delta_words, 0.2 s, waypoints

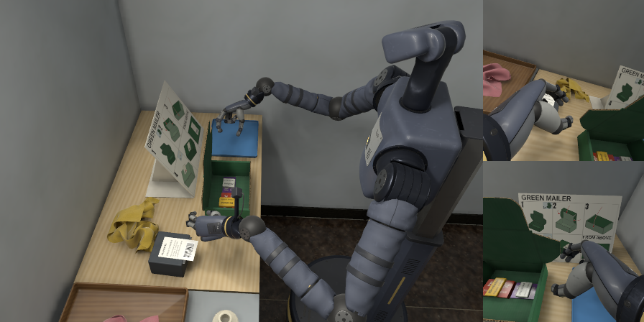R -39 971 1175, -18 81 -55, -96 -3 26, 58, tips 15 10 125, 24 83 125, 6 83 125, -10 41 66, -22 39 60. L -113 953 744, -25 59 77, 95 0 30, 30, tips 15 -25 124, 23 -69 125, 7 -69 125, -10 -41 66, -21 -39 59. Base. Camera 1949, 1 69 72, 100 -1 0

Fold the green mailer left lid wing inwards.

R left 33 up 14 away 16 tipnear 9 cw 3 tipleft 2 open 1t500500500i500500500m500500500r500500500l500500500 L up 2 away 17 tipaway 0 open 1t500500500i500500500m500500500r500500500l500500500 B500500500
